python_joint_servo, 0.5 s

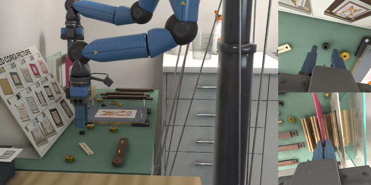R joints 15 20 82 12 -104 -102, 541 -294 187, 1 20 -98, 100 0 1, 6. L joints -3 -6 88 0 -82 3, 391 200 43, 0 0 -100, 0 -100 0, 34. Torso joints 845. Base. Camera 123 1350 418, 7 -97 -23, -100 -7 0
right.servo_j([0.264, 0.341, 1.428, 0.208, -1.807, -1.787])
right.gripper.move(0.006)
left.servo_j([-0.049, -0.099, 1.541, 0.002, -1.439, 0.049])
left.gripper.move(0.034)
torso.move(0.845)
base.move(0.000, 0.000, 0.000)

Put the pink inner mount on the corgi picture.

right.servo_j([0.263, 0.345, 1.467, 0.210, -1.848, -1.779])
right.gripper.move(0.000)
